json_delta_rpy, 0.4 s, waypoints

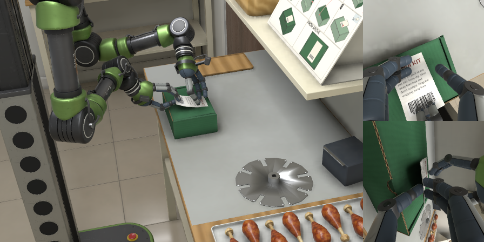R 380 33 102, 93 1 -36, 36 0 93, 0, tips 0 -7 145, 12 6 146, -12 6 146. L 460 9 108, 25 -26 -93, -46 -88 13, 40, tips 0 29 145, 12 -28 147, -12 -28 147. Base. Camera 187 -1498 996, 11 84 -54, 98 -18 -7

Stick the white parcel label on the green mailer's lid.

{"right": {"rotation": {"roll": -0.1, "pitch": -0.2, "yaw": 0.0}, "thumb": {"thumb_x": 0.0, "thumb_y": 5.9, "thumb_z": -2.9}, "index": {"index_x": 0.0, "index_y": -4.9, "index_z": -2.1}, "middle": {"middle_x": 0.0, "middle_y": -7.0, "middle_z": -3.0}}, "left": {"position": {"x": -0.4, "y": -2.0, "z": -26.0}, "rotation": {"roll": -0.3, "pitch": -0.1, "yaw": -0.1}, "thumb": {"thumb_x": 0.0, "thumb_y": 0.2, "thumb_z": 0.0}, "index": {"index_x": 0.0, "index_y": -0.8, "index_z": 0.0}, "middle": {"middle_x": 0.0, "middle_y": 0.3, "middle_z": -0.1}}}
